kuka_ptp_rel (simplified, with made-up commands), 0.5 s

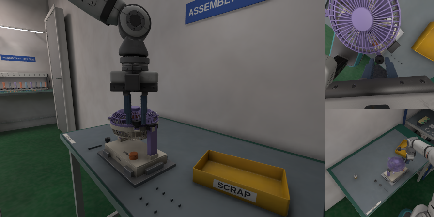R joints 43 13 107 0 60 -75, 399 -321 168, -1 0 -100, 53 -85 0, 26. Torso joints 372. Base. Camera 98 -593 275, 83 53 -19, 54 -84 1

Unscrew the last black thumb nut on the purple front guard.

PTP_REL {A1 -0.03, A2 -0.18, A3 0.13, A4 -0.07, A5 -0.06, A6 1.74}
GRIP(8.8)
